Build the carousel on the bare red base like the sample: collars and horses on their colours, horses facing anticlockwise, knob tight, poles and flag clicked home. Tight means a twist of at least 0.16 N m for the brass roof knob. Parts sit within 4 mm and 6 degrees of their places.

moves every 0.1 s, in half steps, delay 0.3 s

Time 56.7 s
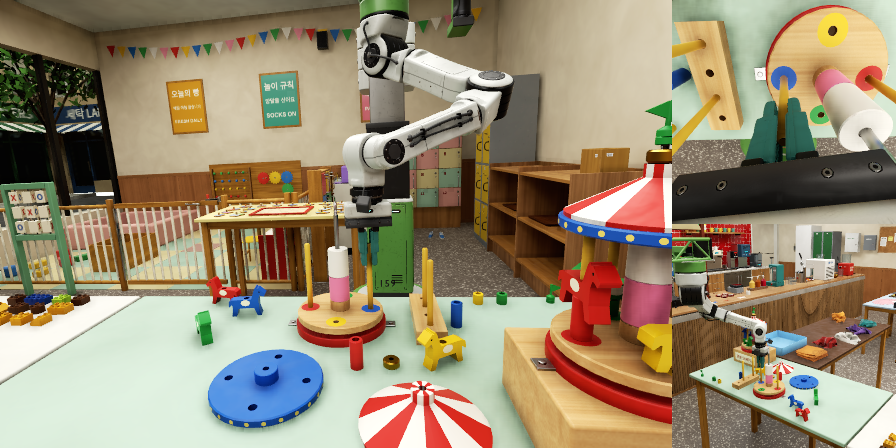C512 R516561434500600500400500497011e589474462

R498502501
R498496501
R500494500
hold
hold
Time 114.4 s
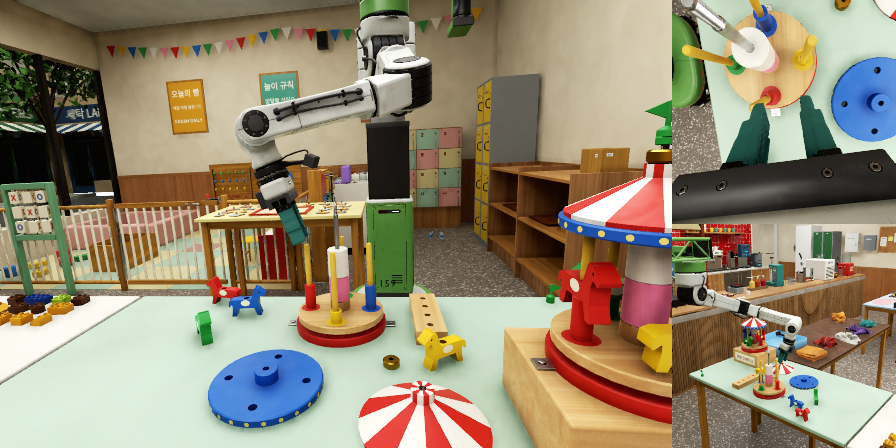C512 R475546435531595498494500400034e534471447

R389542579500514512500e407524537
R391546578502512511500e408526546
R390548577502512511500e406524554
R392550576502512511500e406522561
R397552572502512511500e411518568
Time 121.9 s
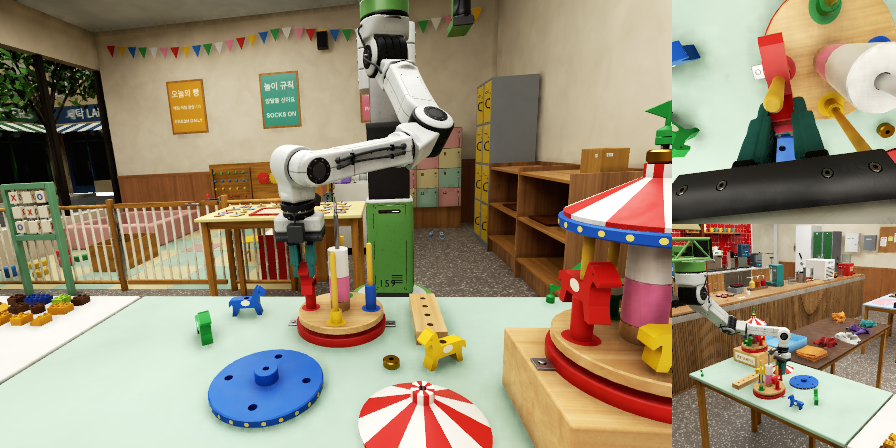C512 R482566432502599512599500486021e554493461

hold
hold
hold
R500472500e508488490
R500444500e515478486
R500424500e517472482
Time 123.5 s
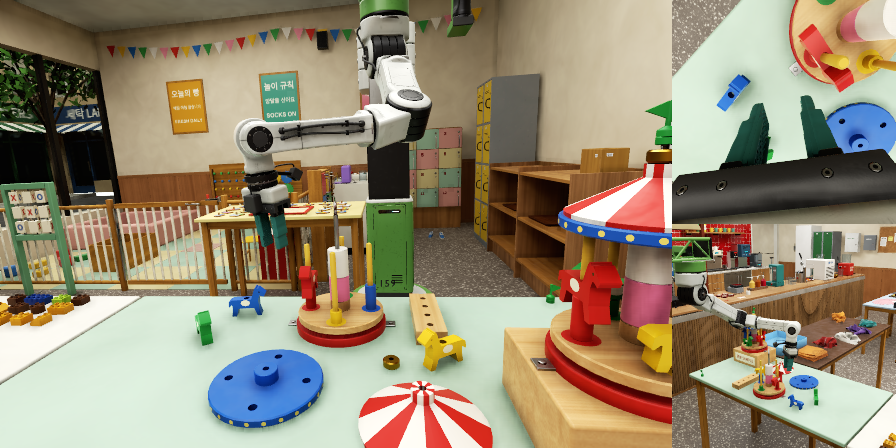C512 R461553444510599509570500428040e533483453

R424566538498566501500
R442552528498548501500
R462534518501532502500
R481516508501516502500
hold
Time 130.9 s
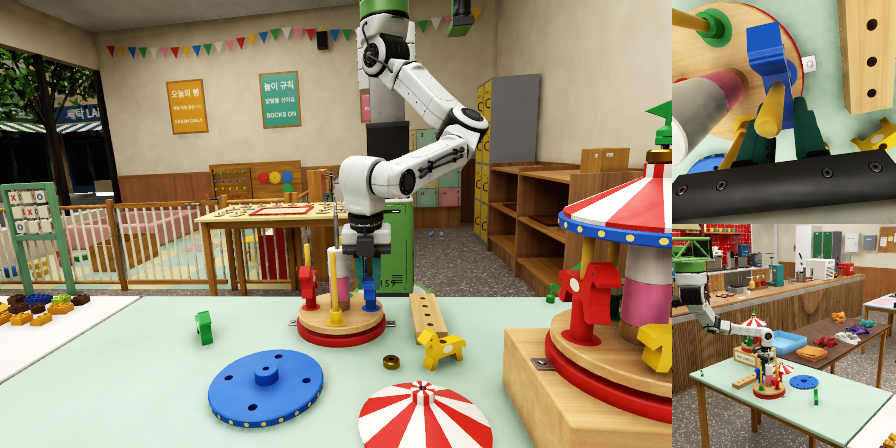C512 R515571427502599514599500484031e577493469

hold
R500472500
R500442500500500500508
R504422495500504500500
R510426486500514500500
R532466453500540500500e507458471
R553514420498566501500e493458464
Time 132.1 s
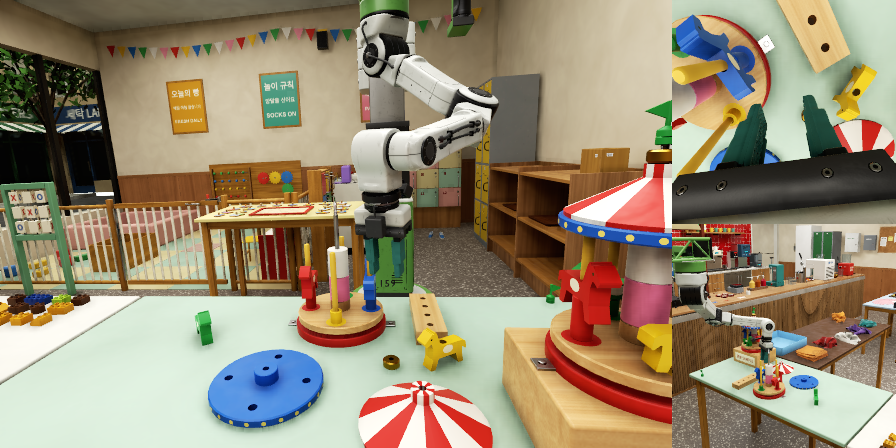C512 R527563410507599510579500439040e577481460

R529530457497536499500
R515516479497520499500
hold
hold
hold
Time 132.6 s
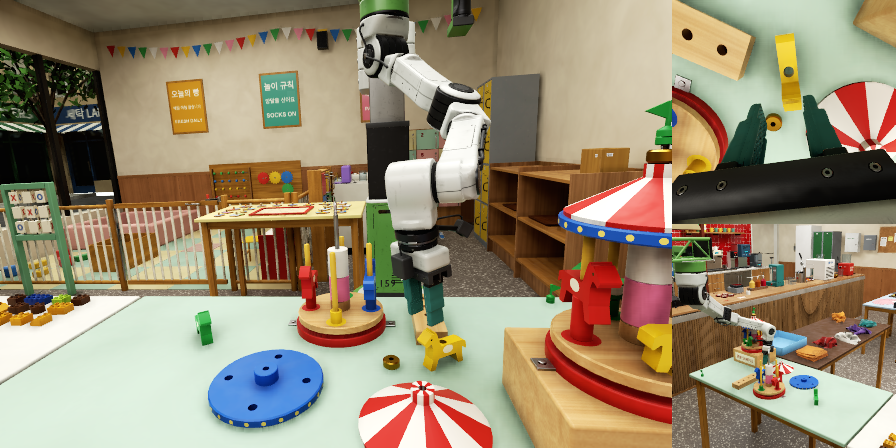C512 R538574392511599505541500409040e566481455

hold
hold
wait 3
R500518500
R500538500
R498548501
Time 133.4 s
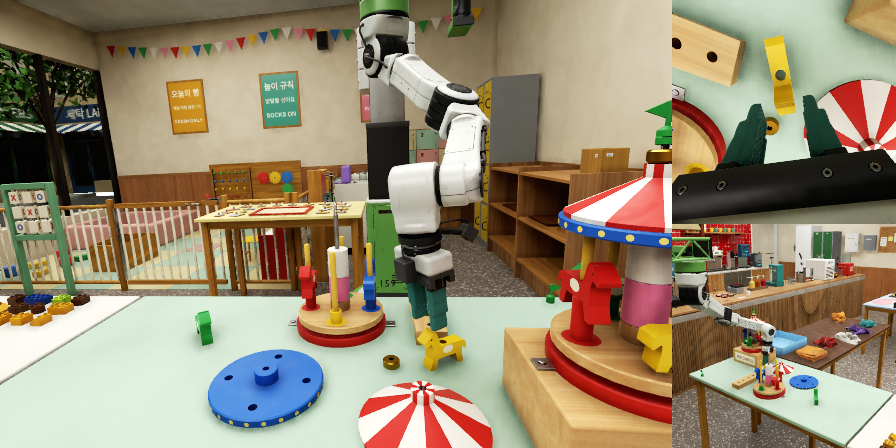C512 R538575392511599504540500408040e567481455

R500544500500498500460
R500530500
R500516500
hold
hold
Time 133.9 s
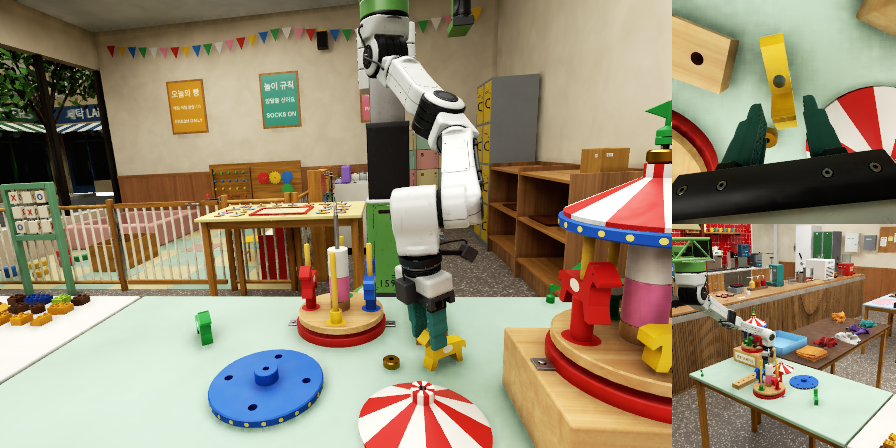C512 R538585392511599505541500409040e558485456

hold
hold
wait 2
R500476500
R497450499
R493426497500494500500e551468493
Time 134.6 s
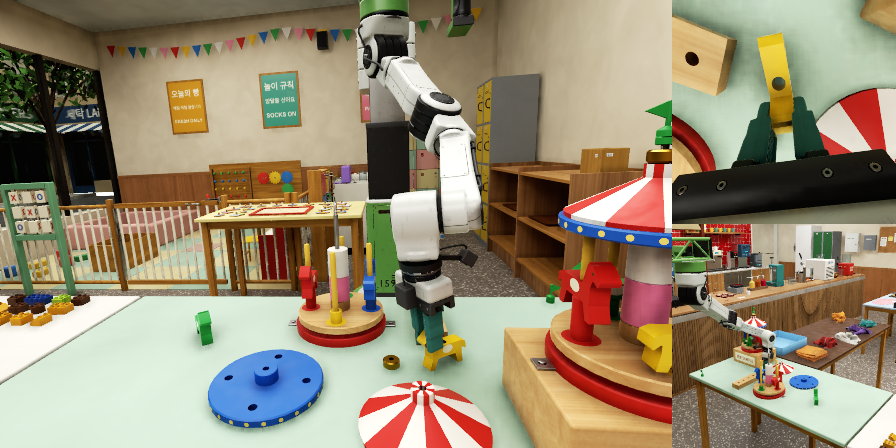C512 R538586392511599505540500409021e557485456

R482412498501482502500e541460485
R461402492503460501500
R442400488503438501500
R426408489500420500500
R427418495500410500500
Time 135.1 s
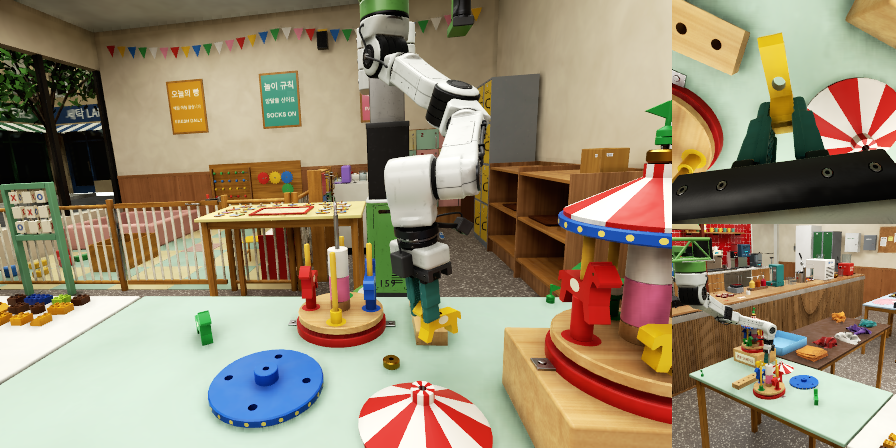C512 R534566391510599506553500415021e567477453

R428430504500406500500e479478483
R436440511502406499500
R444446520502406499500
R451452527501404502500
R459458536501404502500e528512513
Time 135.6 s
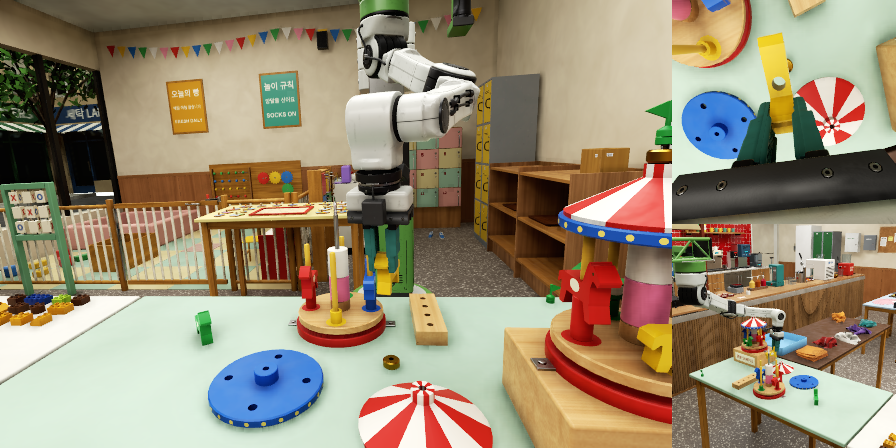C512 R515546391503599512598500479021e562471449

R467464545500404500500e535514518
R474470555500404500500e541526526
R481474563501406502500e542534532
R491480570503406501500e545540540
R499490575503408501500e542548546
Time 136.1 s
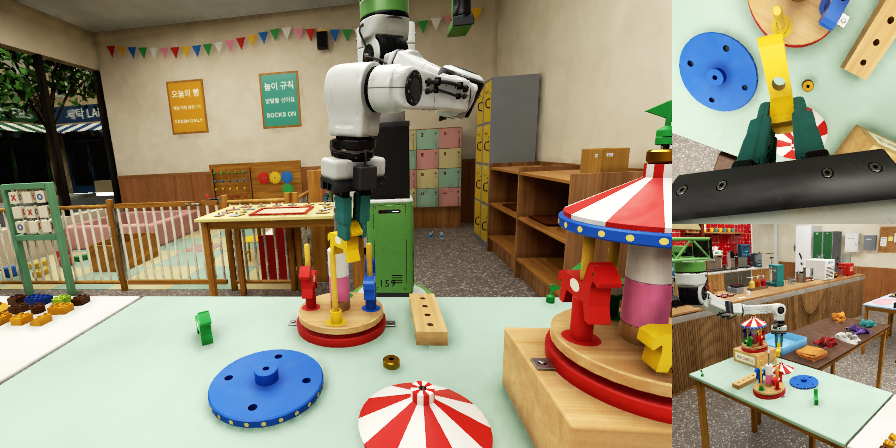C512 R505535401492599509579501561021e569474453

R502512568502424499500e532552549
R502534551500446500500e520548545
R502544529502472499500
R502542511
R500526500500498500500
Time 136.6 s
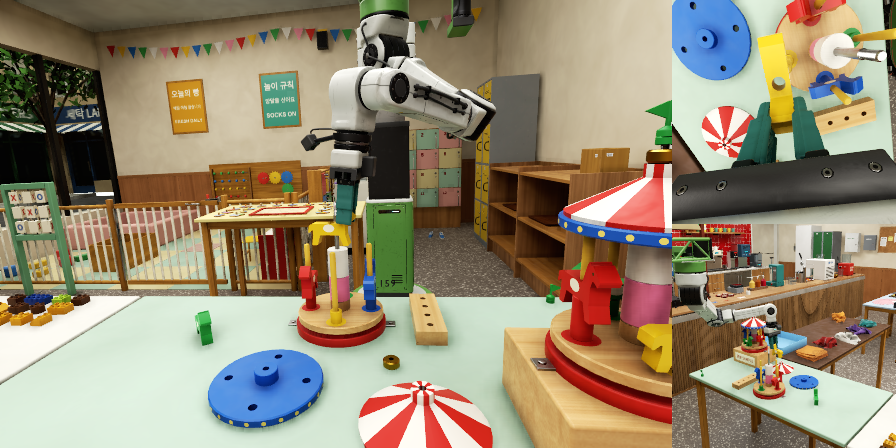C512 R504536418488599502520501598021e579487464

hold
hold
hold
R500500500
R500504500
R500508500
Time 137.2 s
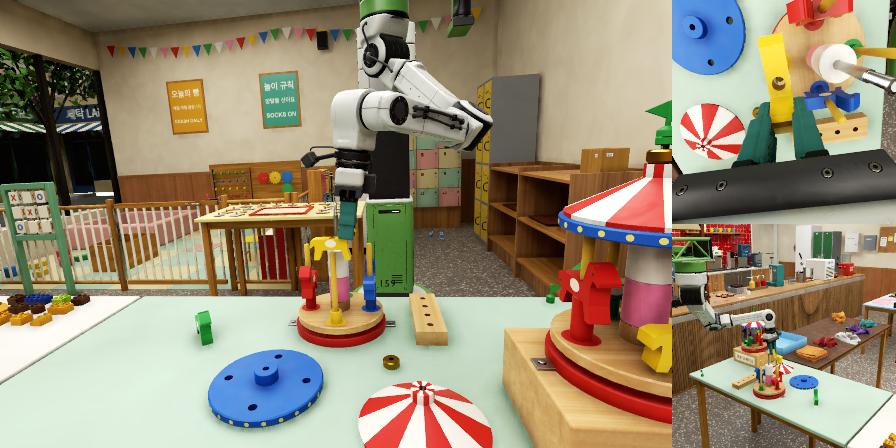C512 R505542419488599502515500599021e579490467

R500510500
R498510501
R498510501
R500510500
R500508500
hold
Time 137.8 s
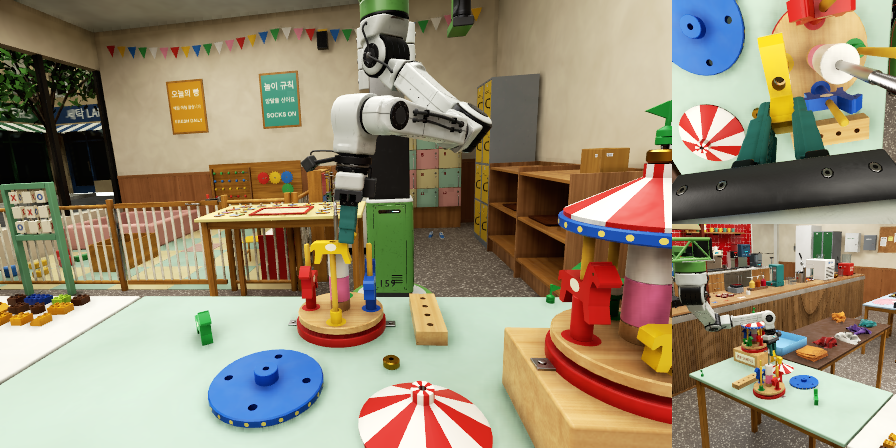C512 R505544419488599502515500599021e578491467

hold
hold
R500530500
R500562500e492518513
R498588501e485526517
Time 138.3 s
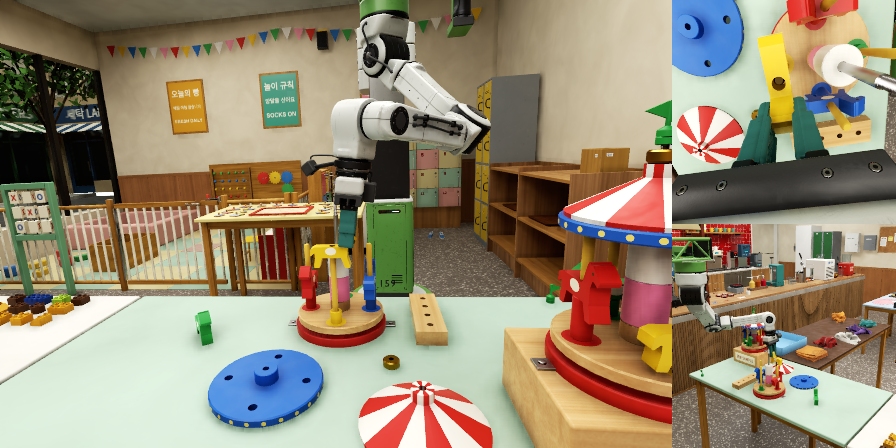C512 R504546419488599502515500599021e578491468

R500596500e482530519
R500590500e480528518
R500572500e483520514
R499548503e487514509
R499530503500500500511
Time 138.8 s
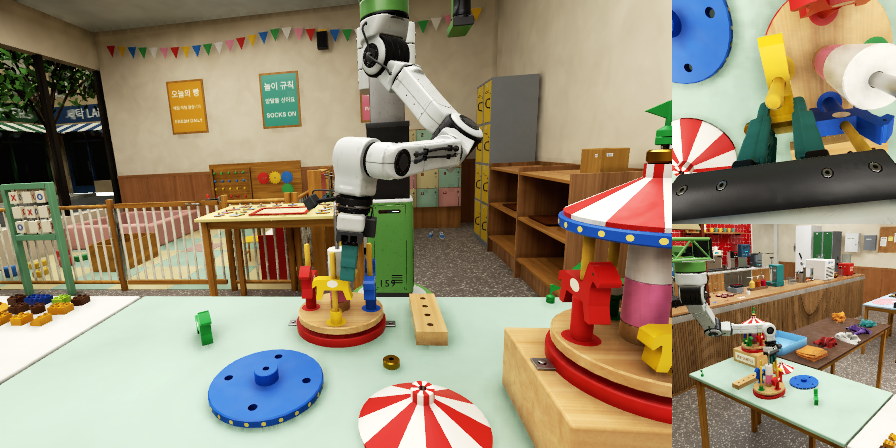C512 R504567419488599502515500599021e574498472

R500514500
hold
hold
hold
hold
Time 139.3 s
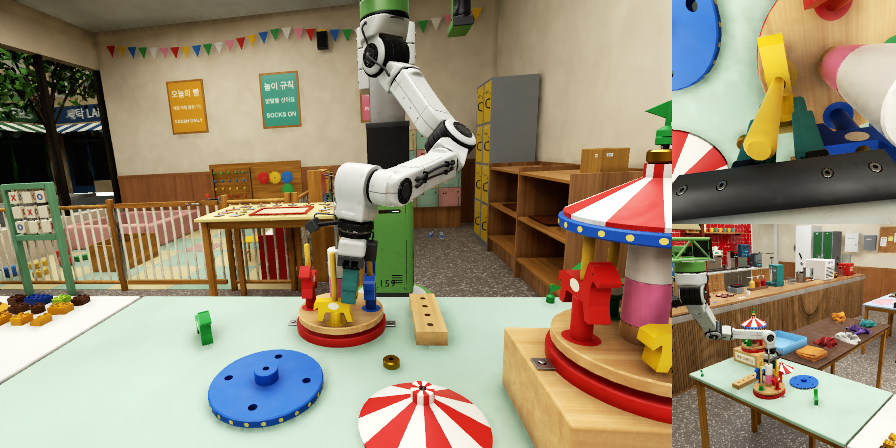C512 R504574419487599502515500599021e572500473

hold
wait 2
R500476500
R500450500
R500418500e523476487
R500398500e526468481
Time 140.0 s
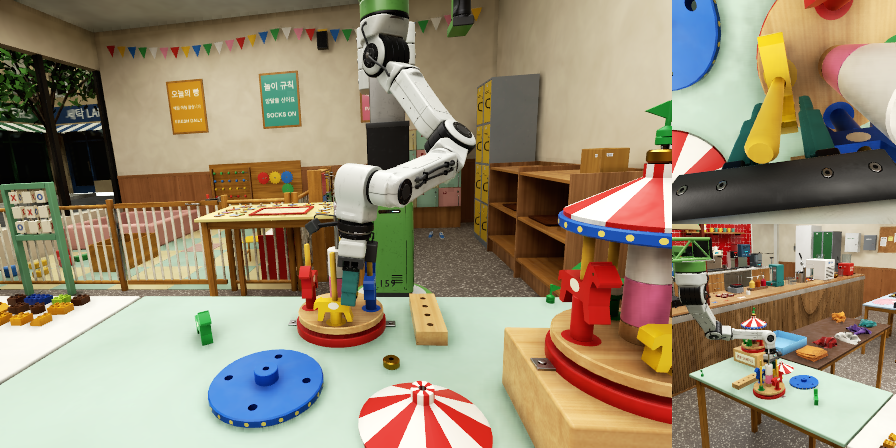C512 R504574419488599502515500599032e572500473

R502392499e524464477
R500402500e517468479
R498426501e512474482
R498452501e507482488
R501476502
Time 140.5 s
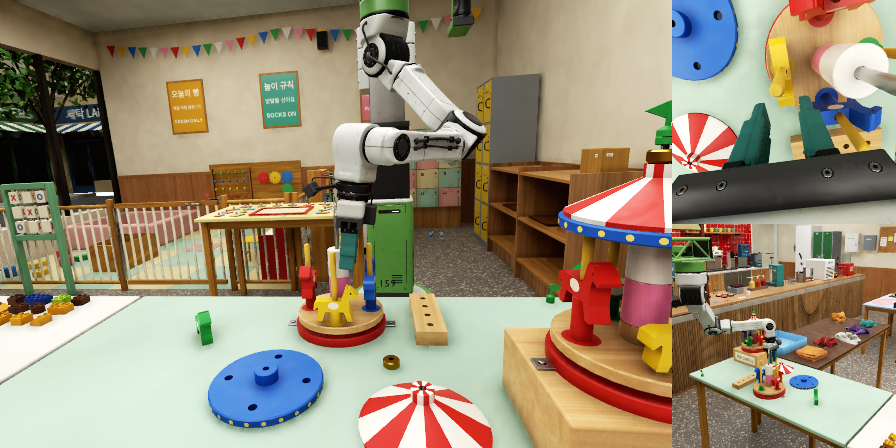C512 R505551419488599501515500599032e578492468

hold
R500500500
hold
hold
B502500501
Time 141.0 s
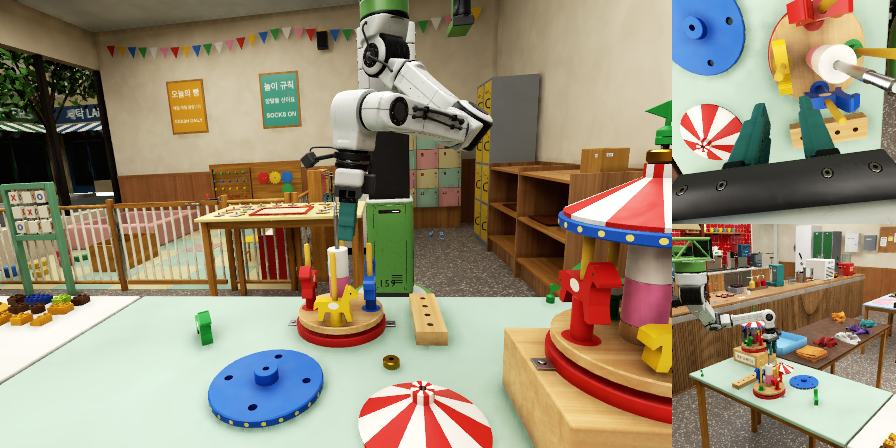C512 R505542419488599502515500599032e578490467

B506501501
B513501500
B520501500
B525501501
B529502502
B532502502
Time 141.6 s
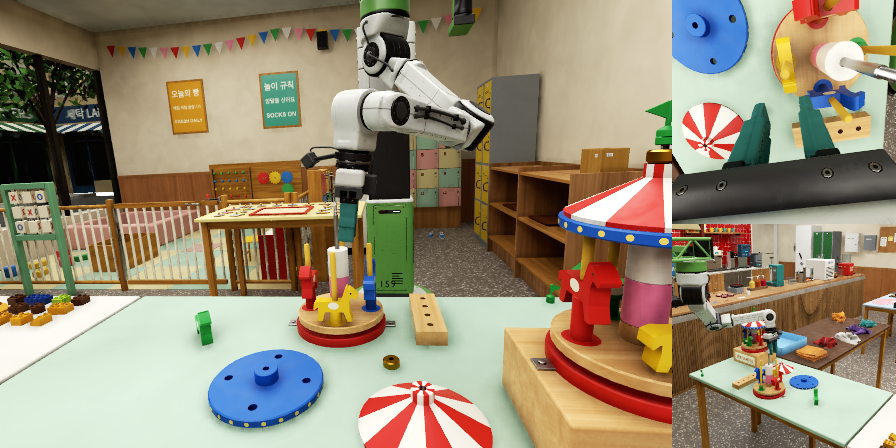C512 R504542415488599502515500599032e578490461

B534502502
B534502501
B532502501
B528501501
B524501501
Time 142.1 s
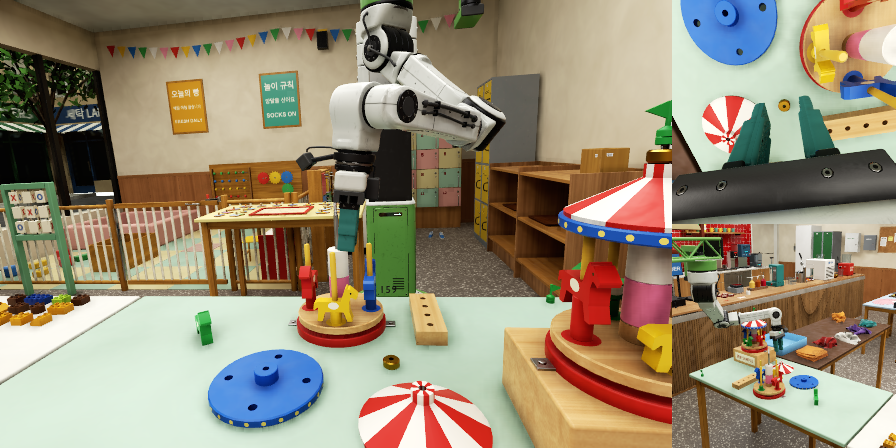C512 R504542398488599502514500599032e577490444

B519501501
B512501501
hold
hold
hold
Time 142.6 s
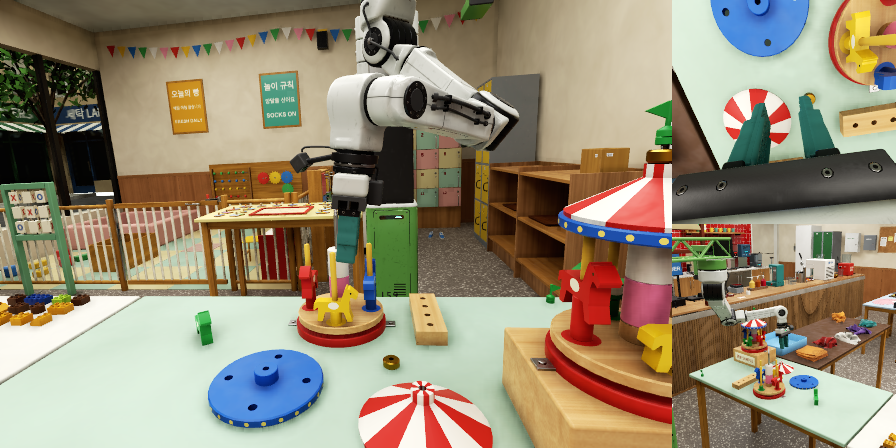C512 R504542384488599502514500599032e577490432

hold
R479508511500508500500
R453518523500516500500
R424532538500526500500
R407540548500532500500e443512482
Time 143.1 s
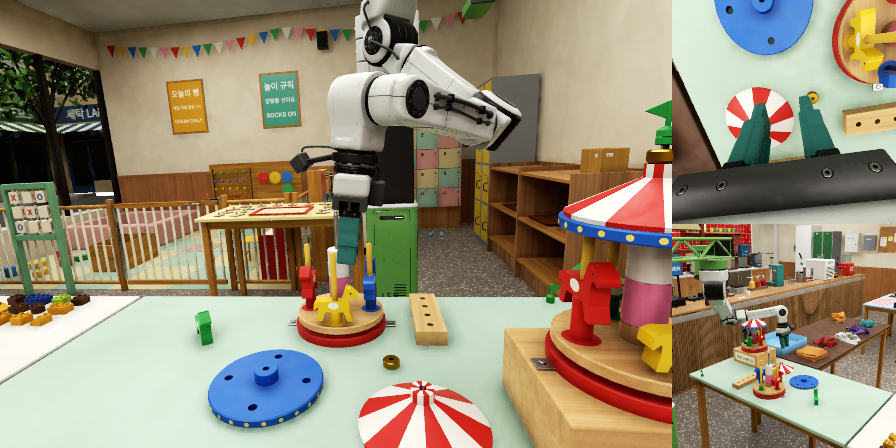C512 R503542384488599502514500599032e576490432

R396544556500536500500e432510480
R393544556500538500508e424510483
R393546556500538500500e416510485
R393546556498538501500e413508488
R393544556498538501500e408506491
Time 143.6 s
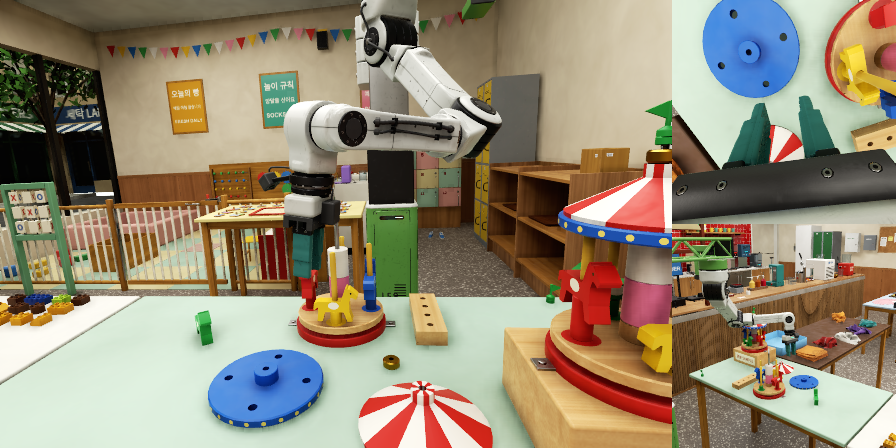C512 R481552395489599505540500592032e560493428

R392544554500538500500e401502495
R392544554500536500500e395500500
R395544554499536503500e393496505
R400542551499536503500
R408536546498532501500
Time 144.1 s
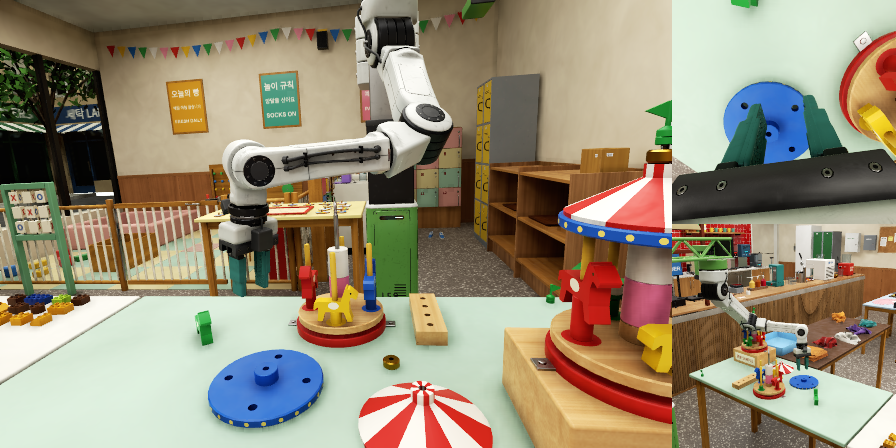C512 R453564410492599509569499572040e534494426

R430528536500524500500
R455518522500516500500
R478508510
hold
hold
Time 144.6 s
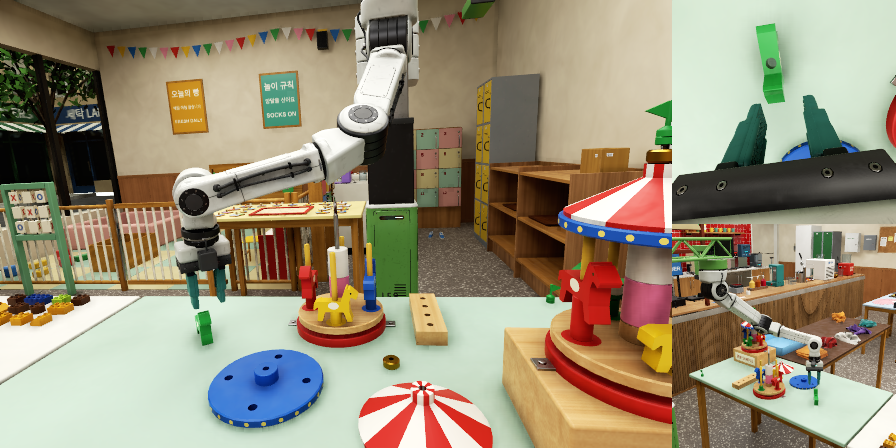C512 R430574422495599511586499550040e511493431

hold
hold
R502518499
R502538499
R500546500
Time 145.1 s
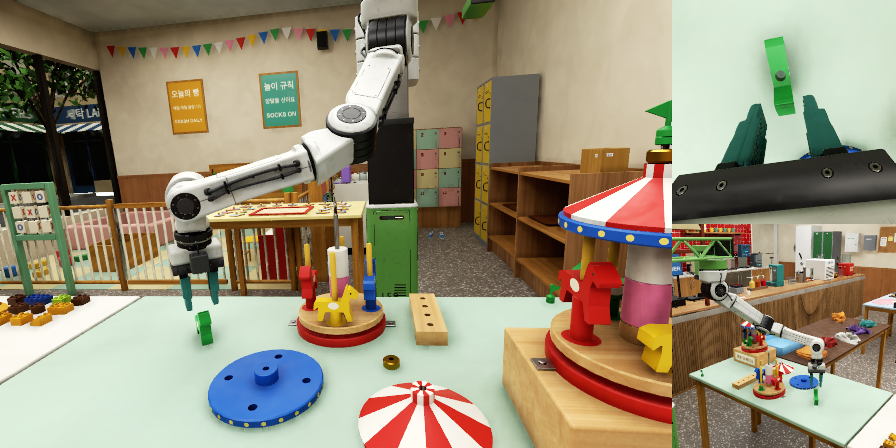C512 R428575423494599511587500549040e510493431

R500544500498500501460
R500530500
R500516500
hold
hold
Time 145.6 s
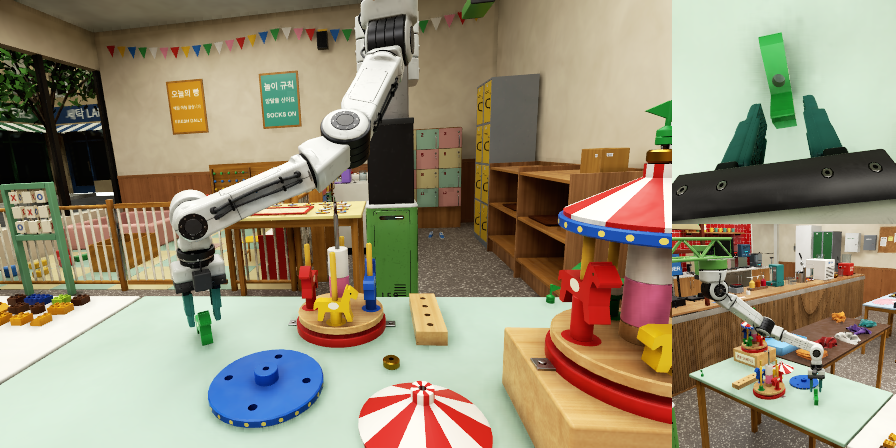C512 R429585423494599510587500549036e507495435

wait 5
R498498501
hold
hold
hold
R500474500
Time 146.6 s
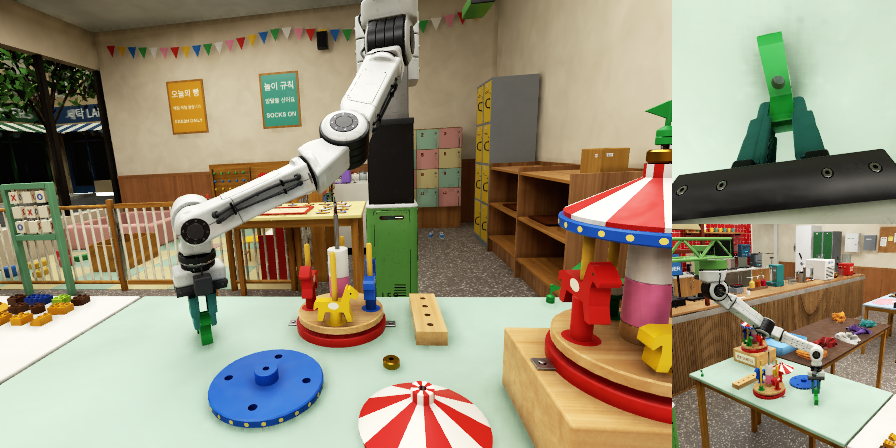C512 R428585423494599510587500549021e506495435

R502446499502502499500e520484475
R511416495502508499500e535476463
R524400494502516499500e549474458
R546388489500530500500e563470454
R564384489502544499500e572464453
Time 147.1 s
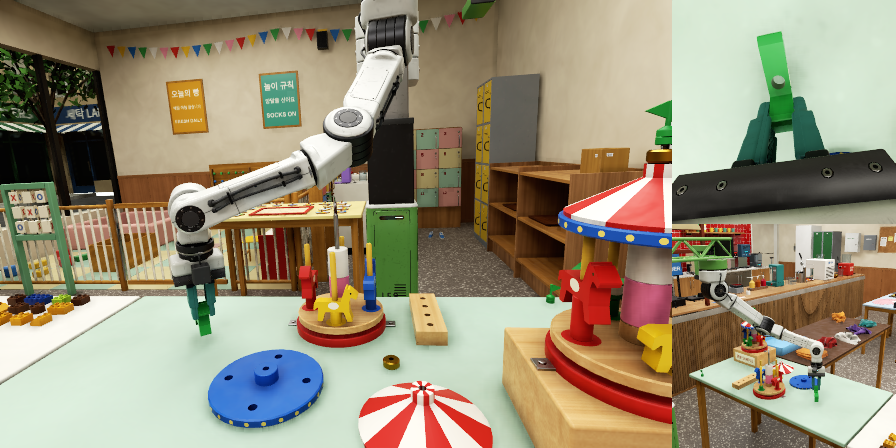C512 R429575423494599510588500547021e510493431

R578386487502554499500e578460454
R584390490502560499500e577456457
R589394497502566499500e576452462
R591398505502572499500e574448466
R594402513502578499500e574446471
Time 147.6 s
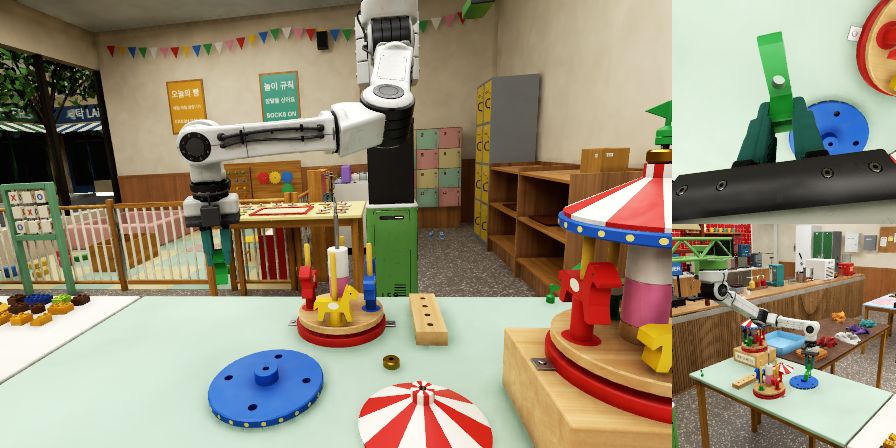C512 R446546419498599512600501509021e529483419

R594406523502582499500e570446476
R592412535502586499500e566434476
R591420548502590499500e563416476
R588434565502594499500e556416480
R582452578502596499500e545418485
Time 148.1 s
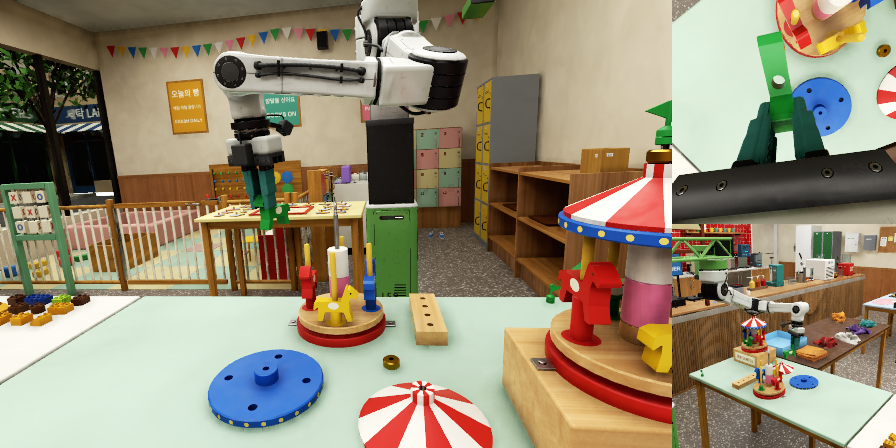C512 R470521424506599510582501442021e549469411

R573484591501594497500e527442490
R563516597502590499500
R548560588502574499500
R532596570500554500500
R516608542500532500500
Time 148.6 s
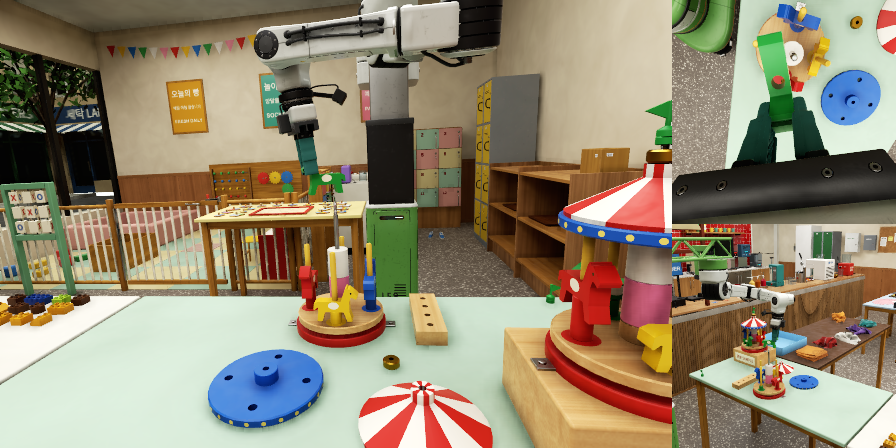C512 R491513444512599501511500401021e558453408

R507600522501514502500e500548514
R503578508
R499556503
R500528500
R500508500500500500500
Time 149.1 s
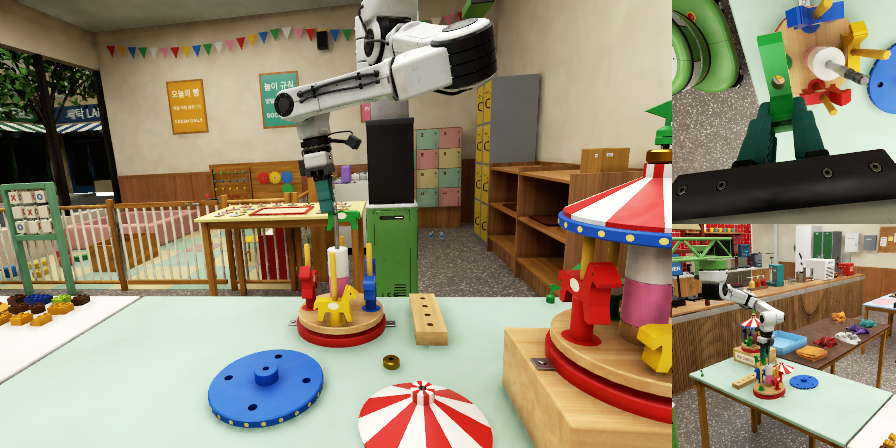C512 R496538454511599499484500401021e557465411

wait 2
R498500501
R497504502
R497508502
R498510501
R498512501
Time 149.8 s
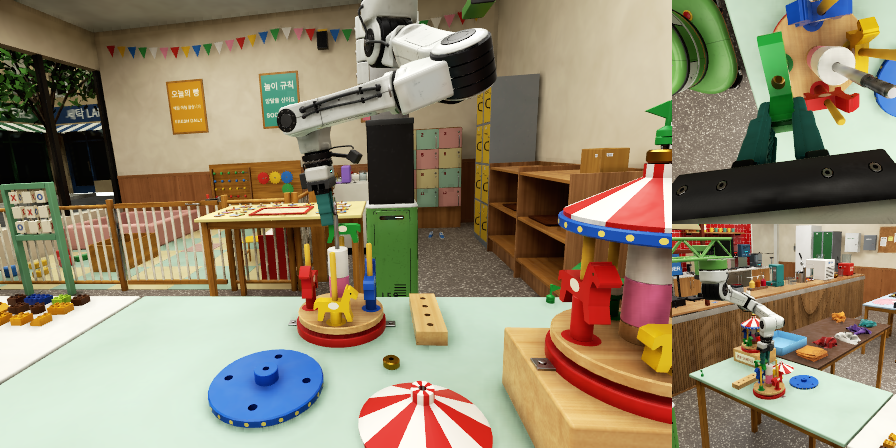C512 R495542455512599499484500401021e557468412

R500512500
R500510500
R500506500
hold
hold
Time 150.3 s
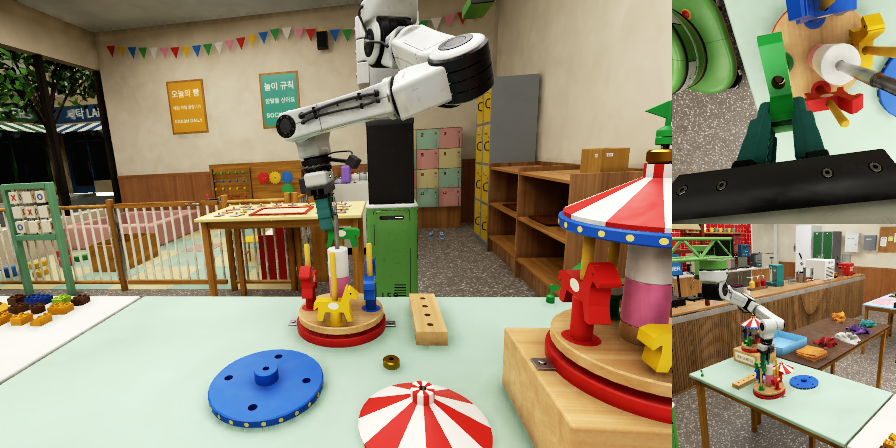C512 R495545455512599499484500401021e557469413

R500530500
R500562500
R500588500
R501596502e491542520
R501588502e488536518
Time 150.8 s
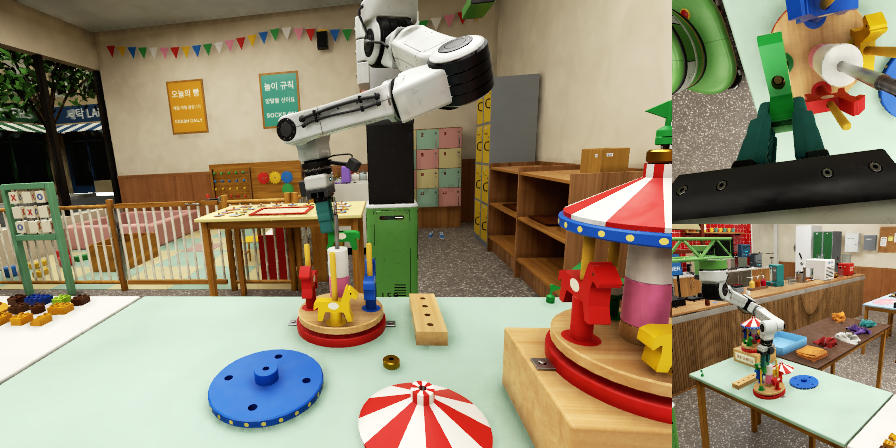C512 R495550455512599499484501401021e557473414

R498570501
R498548501
R500530500500500500511
R500514500
R500504500
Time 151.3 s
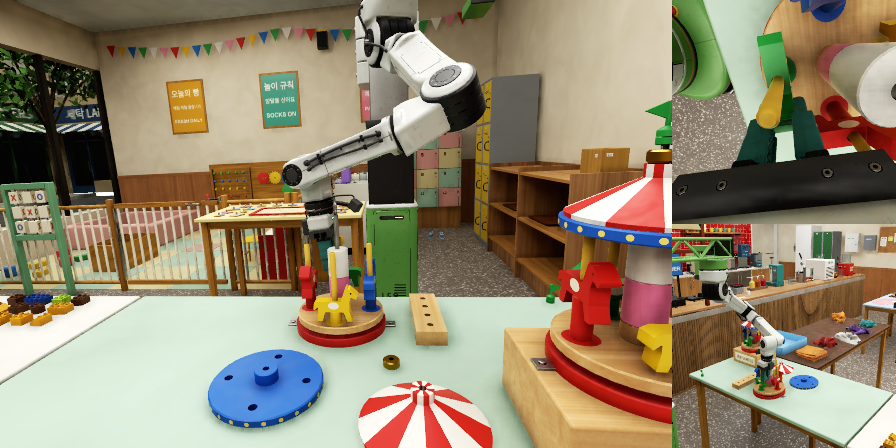C512 R495572455512599499484500401021e555482419

hold
hold
hold
hold
hold
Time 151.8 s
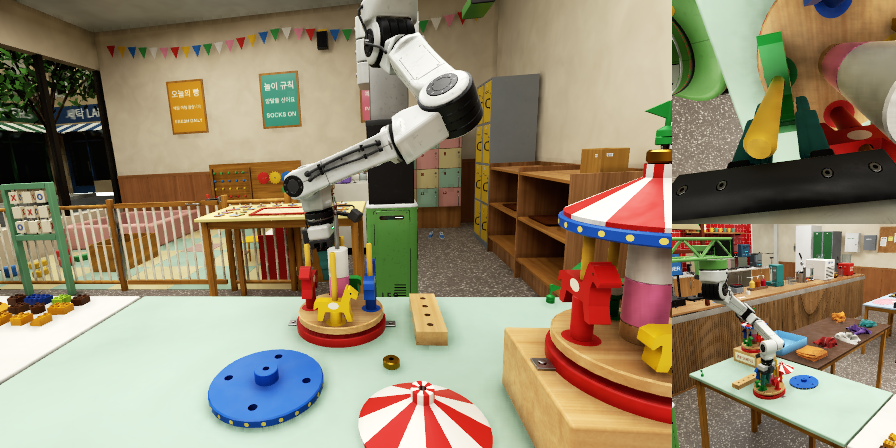C512 R495575455512599499484500401032e554483419

R500470500
R500442500
R500420500
R500410500
R500404500
R498406494499502498500
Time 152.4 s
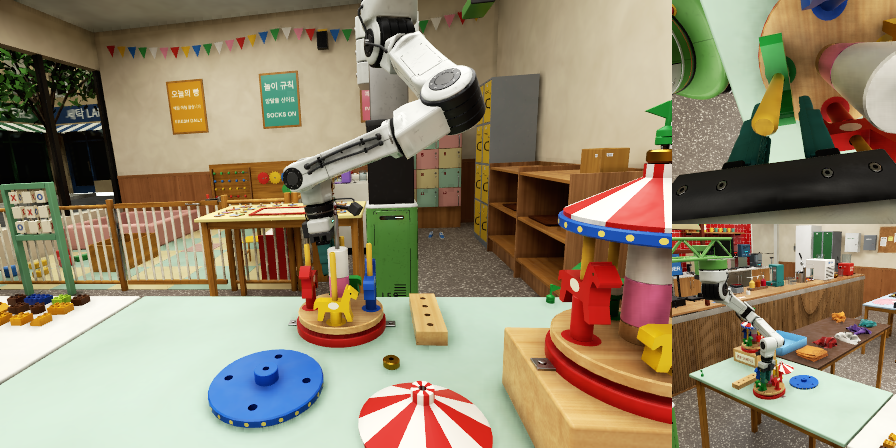C512 R495567455512599499484500401032e556478417

R488414463498510494500e483440470
R472430425498518489500e469430468
R460470395497526488500e459442474
R456512381496532486526e450462482
R452542376496532486500e443484489
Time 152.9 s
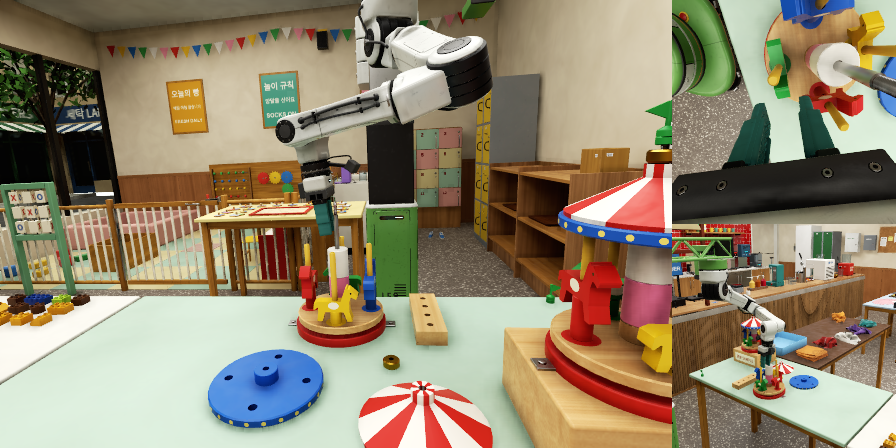C512 R493543450514599497479500402032e554464410

R453556378494532487500e437498496
R456566381492530488500e433508500
R458572384492530488500
R458580389491530489500
R461584392491528489500
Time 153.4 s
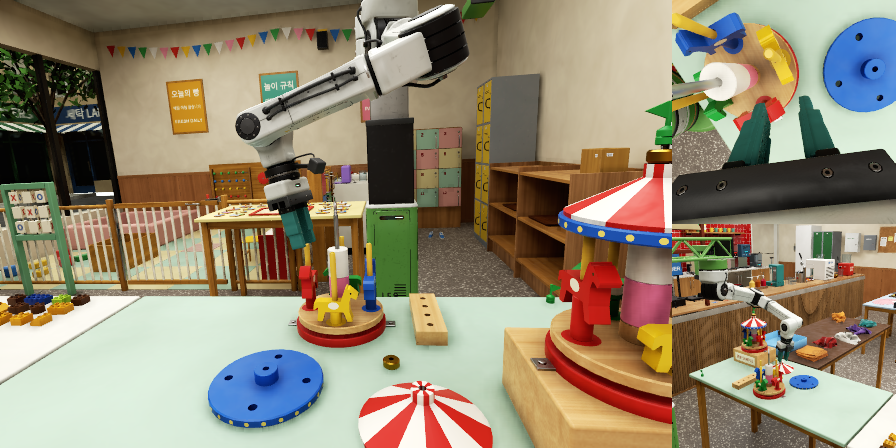C512 R481550419524596488454500411040e538460408

R462588401492526491500
R468588414491524494500e422550534
R479574442492516495500
R488554467494510499500
R494530487
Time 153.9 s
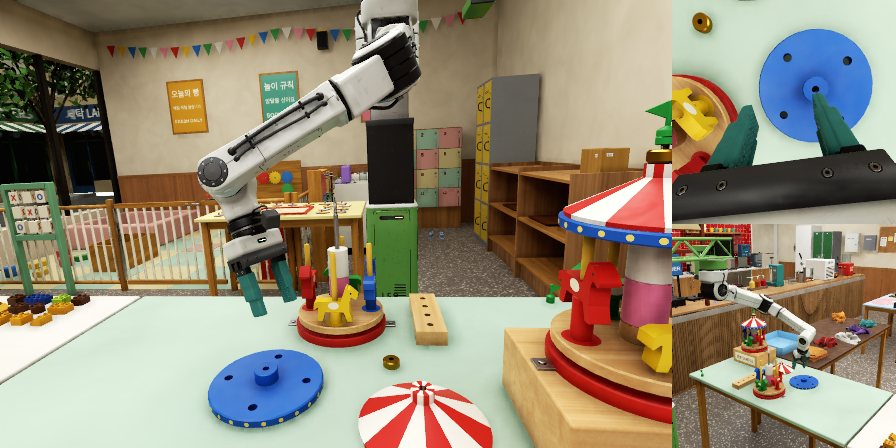C512 R470571391529593476433501425058e518471414

R498512497
hold
hold
hold
hold
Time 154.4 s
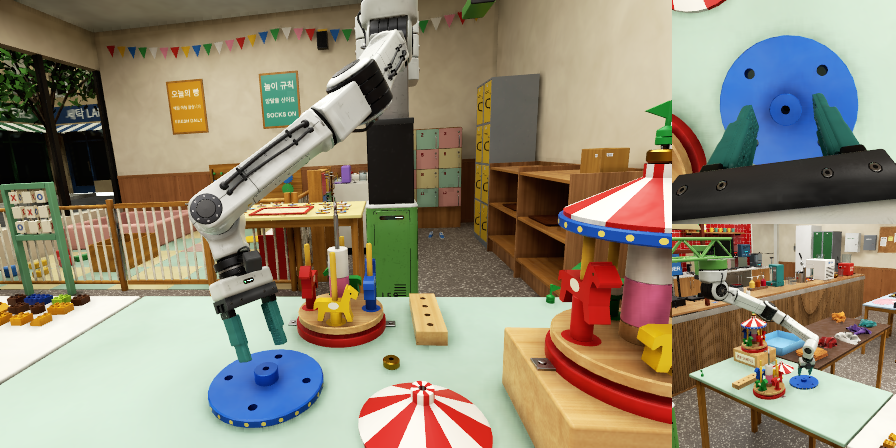C512 R467580384529591471429500430058e513475418

R501518502
R501534502
R499544503
R500542500500500500460
R500530500500500500460
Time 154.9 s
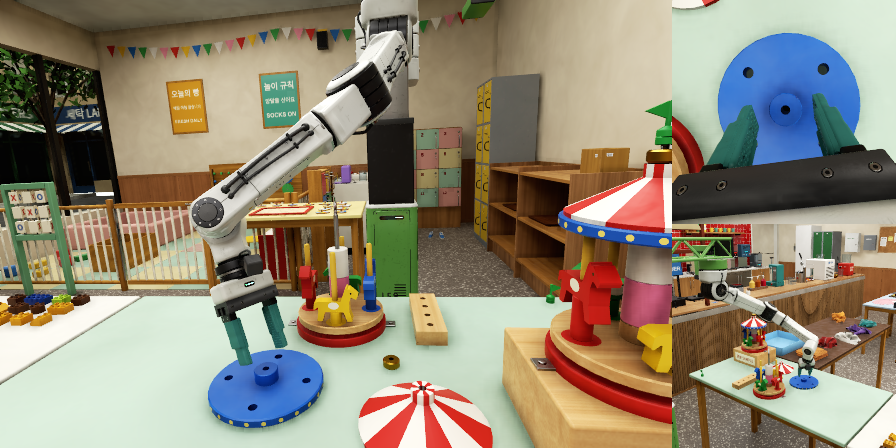C512 R467584384528591471429500430058e512478420

R500514500500500500460
hold
hold
R500498500500500500460
R500498500500500500460
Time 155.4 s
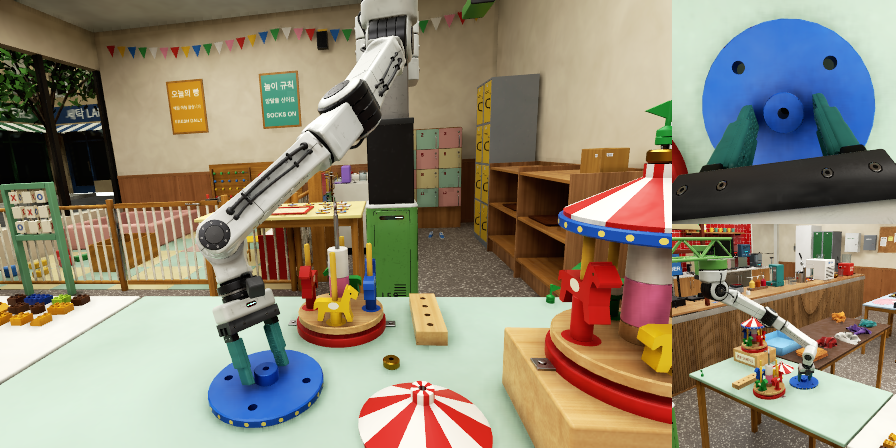C512 R467591384528591471429500430049e509483424

hold
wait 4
R500474500
R500450500
R500430500e525450462
R499422503
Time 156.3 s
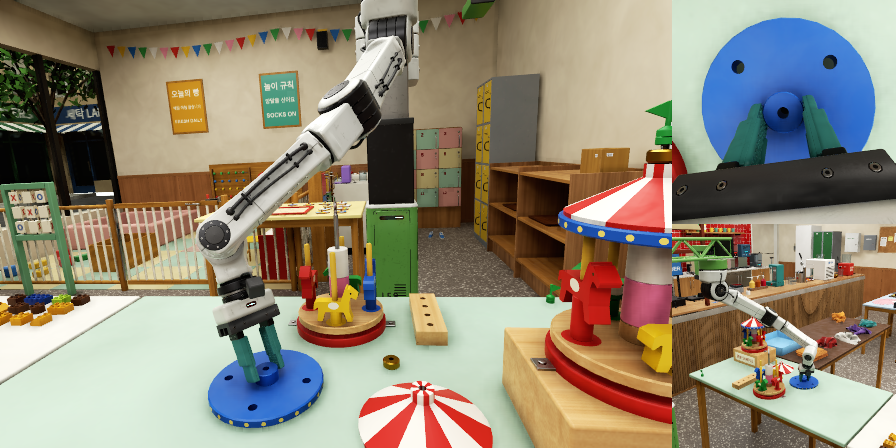C512 R467589385528591471429500430039e510482423

R501406502
R503392505
R509376513e543418460
R514366525e543410463
R521366536e547410469
